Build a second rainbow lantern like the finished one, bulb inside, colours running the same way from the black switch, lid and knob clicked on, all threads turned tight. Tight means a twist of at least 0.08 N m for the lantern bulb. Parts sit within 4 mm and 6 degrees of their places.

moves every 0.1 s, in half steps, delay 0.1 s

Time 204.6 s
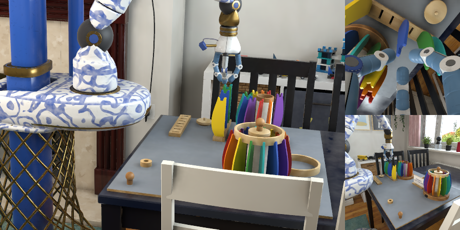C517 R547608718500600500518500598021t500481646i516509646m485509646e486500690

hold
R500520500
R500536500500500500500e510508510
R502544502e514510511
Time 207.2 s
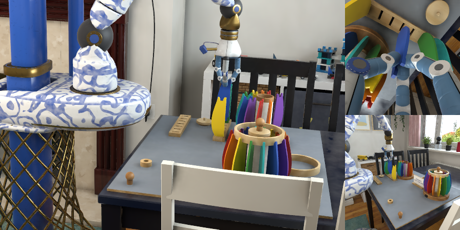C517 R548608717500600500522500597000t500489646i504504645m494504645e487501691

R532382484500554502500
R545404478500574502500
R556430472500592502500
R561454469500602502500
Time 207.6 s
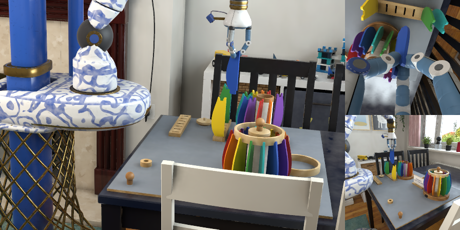C517 R555584714500600500559500581000t500490646i504504645m494504645e481497690

R563472469500606502500
R565488468500608500500
R565498468500606500500
R563502468500606500500
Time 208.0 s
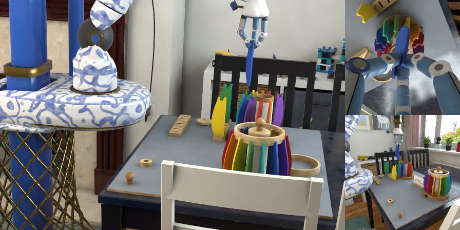C517 R569576708500600500598500518000t500490646i504504645m494504645e490503692

R563506469500606500500
R563506469500606500500
R563508468500606500500
R561516467500606500500
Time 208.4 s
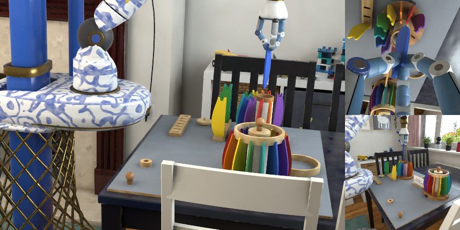C517 R582576701499600500583501443000t500490646i504504645m494504645e501513694

R559530471498600500500
R541564479498570500500
R522598490500536498500
R507610495500514498500
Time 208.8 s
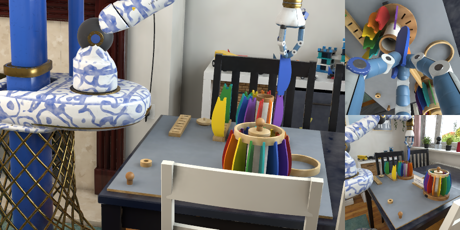C517 R593583695499600500529500404000t500490646i504504645m494504645e513527693

R502606500
R500588502
R498568502
R498540500500500498500
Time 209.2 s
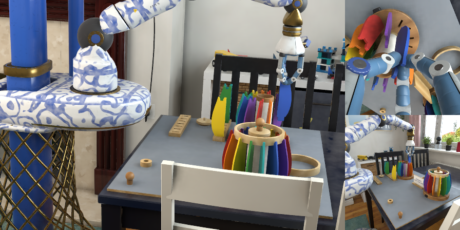C517 R595604695499600500523500403000t500490646i504504645m494504645e514531694

hold
hold
hold
hold
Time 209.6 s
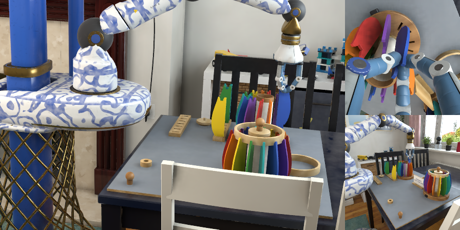C517 R594609695500600500523500403000t500490646i504504645m494504645e515531694

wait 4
R499514504500496500500
R500524508500494500500
R501526506
R502522502
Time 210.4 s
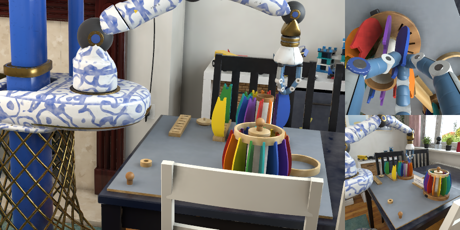C517 R595612696500600500526500403000t500490646i504504645m494504645e515532695

R500518500
R500520500
R498522500
R498524500
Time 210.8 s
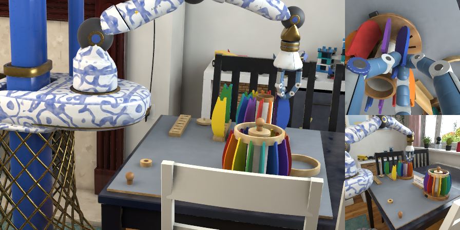C517 R595615696500600500526500403000t500490646i504504645m494504645e516533695

R500516500
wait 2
R500504498t500523485i474483476m526484477
Rt500508496i490494494m510494494
R501504496t500499500i501500500m499500500
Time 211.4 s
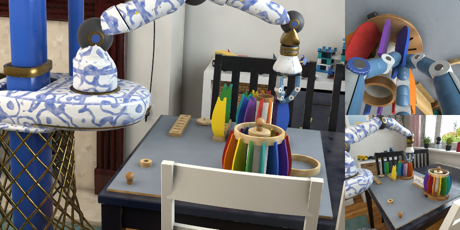C517 R595618696500600500526500403000t500489646i504504645m494504645e516534695

Rt500499500i501501500m499501500
R501502496t500499500i501501500m499501500
R501498496t500499499i501501499m499500499
R500492498t500495500i506503500m495502500
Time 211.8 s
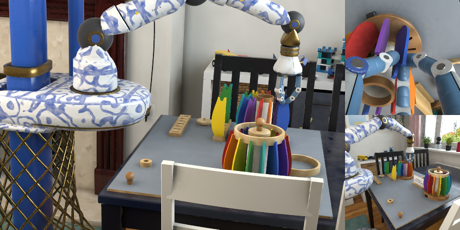C517 R595618695500600500526500403005t500487646i506506646m492506646e516535695

R500482500t500493500i508503500m494503500
R498456500500498500500i508503501m494503501
R495434505500490500500t500499500i505501501
R477432522500460500500
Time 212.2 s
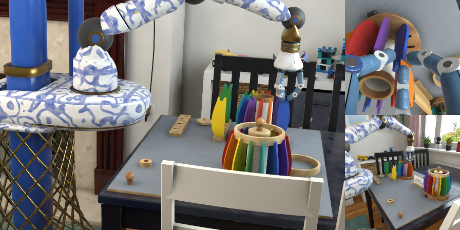C517 R595613695500600500526500403018t500480646i513509646m487508646e516533695

R459446543500428500500i502500500
R444468556500406500500i501500500m499500500
R439486563498394500500
R438498565498390500500
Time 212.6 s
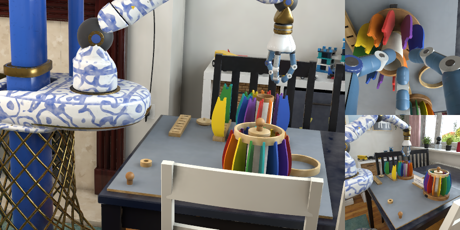C517 R587601703500600500566500425020t500481646i516509646m485509646e508521696

R438502565500390500500
R438506565500390500500
R438508565500388500500
R438514565500388502500
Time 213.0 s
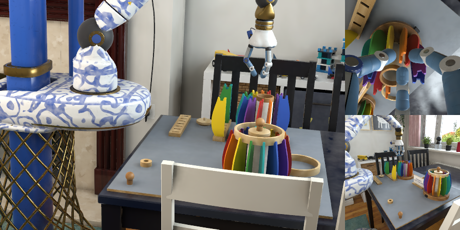C517 R575601716501600500600499496020t500481646i516509646m484509646e500512697

R438518565500388502500
R438520565500390500500
R439522563502392500500
R442522558502400500500
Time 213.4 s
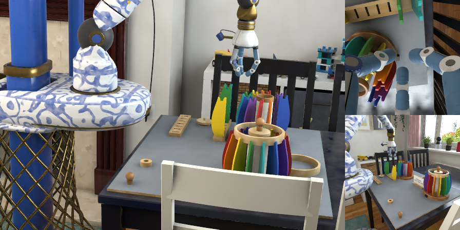C517 R560605732501600500564500577020t500481646i516509646m484509646e495508698

R454520548500416500500
R472512529500448500500
R490506510
hold
